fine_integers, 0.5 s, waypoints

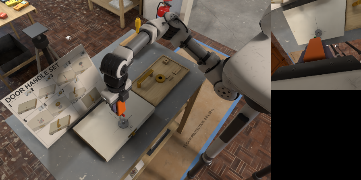R 462 427 243, 0 0 -100, 16 -99 0, 42. Base. Camera 92 652 926, 45 -38 -81, -64 -77 0
46184,42734,24335,-31268,-2536,4,4183,0,0,0

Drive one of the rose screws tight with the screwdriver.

46096,42854,23582,-31247,-2545,19,3207,-2,-1,0
